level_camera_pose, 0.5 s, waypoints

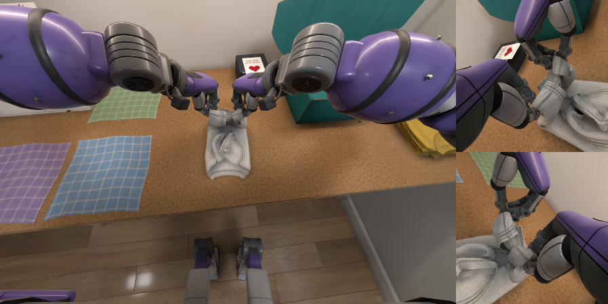R 43 328 302, -2 100 3, -63 -4 78, 0, tips 16 42 122, 21 58 125, 4 56 124, -13 53 122. L -57 329 303, 2 100 3, -63 3 -77, 0, tips 16 -44 122, 21 -57 125, 4 -53 124, -12 -52 121. Base. Head 0 62. Camera 443, 0 88 47, 100 0 0
R511582325498600503437496578000t500500500i500500500m500500500r500500500 L486582326502600503437503423000t500500500i500500500m500500500r500500500 B500500500 E500500

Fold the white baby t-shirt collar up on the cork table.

R512586313494600506432492573000t501507498i499493497m500499500 L486586314506600506431508428000t501493497i499508497
